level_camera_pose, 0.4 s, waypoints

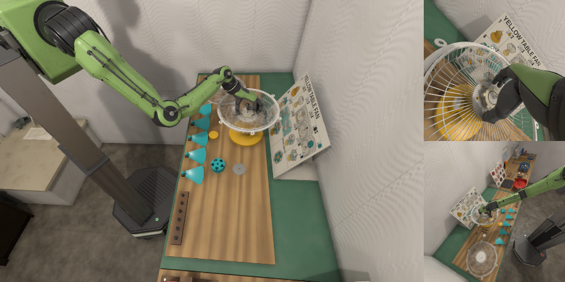R 118 722 717, 4 98 -19, 100 -4 3, 73, tips 15 3 124, 24 90 125, 6 91 125, -10 41 66. Base. Camera 887, -5 79 61, 100 7 0
R529680429504598481600496503073t500500500i500500500m500500500r500500500 B500500500

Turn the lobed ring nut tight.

R529680429504598481600496503057t500508500i500491500m500491500
